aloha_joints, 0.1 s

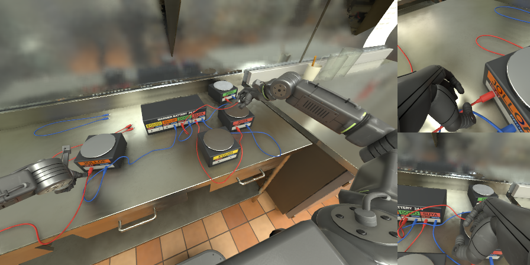R joints 48 77 -41 103 77 -51 54, 561 -359 210, 20 50 -84, 94 -34 2, 8, tips 15 25 91, 15 55 91, 5 36 62, -8 33 56, -18 32 50. L joints 93 61 -116 114 46 -72 157, 527 299 62, 41 -32 -86, -21 -95 25, 10, tips 15 -24 90, 14 -56 92, 5 -36 62, -9 -34 55, -18 -33 50. Torso joints 788. Base. Head -20 45. Camera 130 -28 561, 66 -24 -71, -34 -94 0
[1.632, 1.066, -2.029, 1.992, 0.807, -1.249, 2.740, 0.12, 0.015, -0.024, 0.090, 0.014, -0.056, 0.092, 0.005, -0.036, 0.062, -0.009, -0.034, 0.055, -0.018, -0.033, 0.050, 0.843, 1.345, -0.721, 1.803, 1.343, -0.885, 0.946, 0.10, 0.015, 0.025, 0.091, 0.015, 0.055, 0.091, 0.005, 0.036, 0.062, -0.008, 0.033, 0.056, -0.018, 0.032, 0.050, 0.788, 0.000, 0.000, 0.000, -0.348, 0.784]

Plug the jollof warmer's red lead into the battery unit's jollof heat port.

[1.675, 1.082, -2.021, 2.013, 0.845, -1.270, 2.704, 0.13, 0.015, -0.024, 0.090, 0.014, -0.056, 0.092, 0.005, -0.036, 0.062, -0.009, -0.034, 0.055, -0.017, -0.033, 0.049, 0.838, 1.326, -0.733, 1.845, 1.278, -0.886, 1.017, 0.11, 0.015, 0.024, 0.091, 0.014, 0.055, 0.091, 0.005, 0.037, 0.062, -0.008, 0.034, 0.055, -0.017, 0.032, 0.050, 0.789, 0.000, 0.000, 0.000, -0.346, 0.784]
